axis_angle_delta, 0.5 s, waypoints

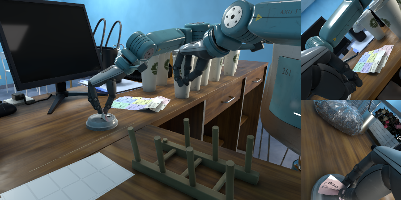R 708 -57 1008, 12 6 -99, 99 0 12, 0, tips 16 33 124, 21 46 124, 4 45 124. L 474 16 1103, 17 -30 -94, -46 82 -34, 0, tips 14 -51 117, 24 -47 125, 3 -49 125. Camera 644 595 1242, -12 -94 -30, -99 13 0

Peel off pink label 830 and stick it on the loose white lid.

right position: 0.9 0.0 -1.3; rotation: 0.47 -0.84 -0.27 0.1; thumb: 0.0 0.4 -0.1; index: 0.0 -0.3 -0.1; middle: 0.0 -0.1 -0.1
left position: 0.0 0.0 0.0; thumb: -0.5 1.2 0.4; index: 0.3 -0.5 0.1; middle: 0.0 -0.2 0.1
